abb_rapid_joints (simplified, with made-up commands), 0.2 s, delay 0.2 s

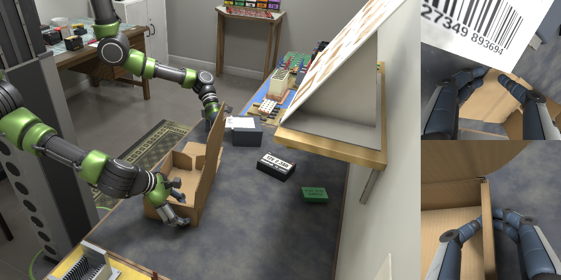R joints -4 -3 76 55 -55 44, 540 -119 28, 62 9 -78, 16 -99 1, 3, tips 0 -12 143, 12 8 144, -12 8 145. L joints 30 -2 74 66 -70 80, 478 272 22, 26 -27 -93, 65 -67 37, 23, tips 0 21 145, 12 -19 147, -12 -20 146. Torso joints 792. Base. Camera 814 -631 691, -30 77 -57, 92 39 3
T_ROB_R: MoveAbsJ [-4.2,-3.1,76.5,55.0,-54.5,44.2], v10, fine, tool0;
T_ROB_R: g_MoveTo 3.3;
T_ROB_R: Set_thumb [0.0,-12.1,143.2];
T_ROB_R: Set_index [11.5,8.3,144.3];
T_ROB_R: Set_middle [-11.5,8.3,144.9];
T_ROB_L: MoveAbsJ [30.0,-1.6,73.5,66.4,-69.9,80.2], v10, fine, tool0;
T_ROB_L: g_MoveTo 23.3;
T_ROB_L: Set_thumb [0.0,20.7,145.5];
T_ROB_L: Set_index [11.5,-19.3,146.6];
T_ROB_L: Set_middle [-11.5,-20.0,146.5];
Set_torso [792.3];
Set_base [0.0,0.0,0.0];

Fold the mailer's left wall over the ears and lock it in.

T_ROB_R: MoveAbsJ [-3.8,-2.6,75.0,55.1,-54.6,43.9], v30, fine, tool0;
T_ROB_R: g_MoveTo 0.0;
T_ROB_R: Set_thumb [0.0,6.4,134.4];
T_ROB_R: Set_index [11.5,-5.4,138.6];
T_ROB_R: Set_middle [-11.5,-5.8,138.7];
T_ROB_L: MoveAbsJ [28.3,-2.7,75.9,66.2,-69.0,82.3], v50, fine, tool0;
T_ROB_L: g_MoveTo 23.7;
T_ROB_L: Set_thumb [0.0,21.0,144.9];
T_ROB_L: Set_index [11.5,-20.3,146.6];
T_ROB_L: Set_middle [-11.5,-20.4,146.2];
